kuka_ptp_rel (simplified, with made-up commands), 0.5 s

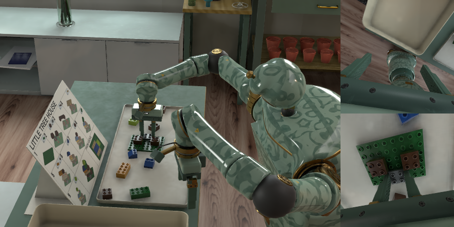R joints 112 81 -104 100 -120 99 -84, 475 -475 821, 0 0 -100, 96 -28 0, 30. L joints 143 39 -99 106 162 -118 107, 462 164 1059, 0 0 -100, 0 -100 0, 110. Torso joints 190. Base. Camera 720 1307 2002, -16 -84 -52, -98 18 1

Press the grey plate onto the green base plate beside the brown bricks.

R: PTP_REL {A1 -2.34, A2 -0.79, A3 -0.38, A4 -1.47, A5 1.03, A6 -3.38, A7 0.84}
R: GRIP(0.0)
L: PTP_REL {A1 -0.17, A2 -0.48, A3 -0.06, A4 -0.58, A5 -0.02, A6 -0.07, A7 -0.11}
